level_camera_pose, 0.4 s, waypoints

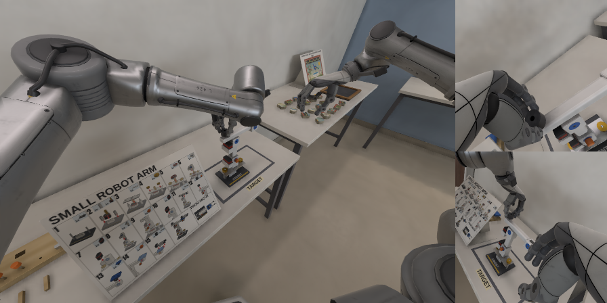R 306 283 556, -23 96 -14, -93 -18 31, 38, tips 14 23 134, 25 78 135, 7 77 136, -11 43 72. L -11 350 515, -3 100 1, 66 3 -75, 23, tips 15 -31 134, 26 -71 135, 7 -70 135, -11 -47 60. Base. Camera 634, 0 66 75, 100 0 0
R576571389477596486407482531038t500500500i500500500m500500500r500500500 L497588379497600501566503425023t500500500i500500500m500500500r500500500 B500500500

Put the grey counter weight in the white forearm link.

R577571389477596486407482531038m500501500r500500499 L497588379497600501566503425009t501483496i498508498m500508497r500501500
